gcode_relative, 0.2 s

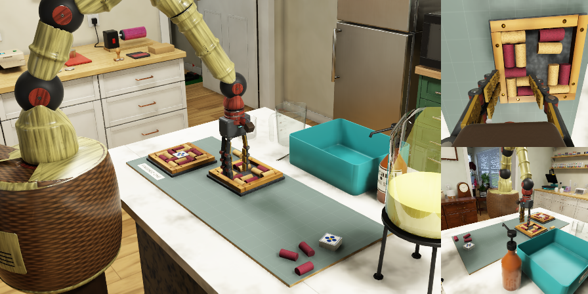R 457 -362 71, 0 0 -100, 92 -38 0, 56. Base. Camera -879 -1191 832, 76 51 -40, 54 -84 -5

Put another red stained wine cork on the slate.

G91 G1 X-20.6 Y-24.0 Z7.1 A-0.2 B0.0 C-5.2 S56.3
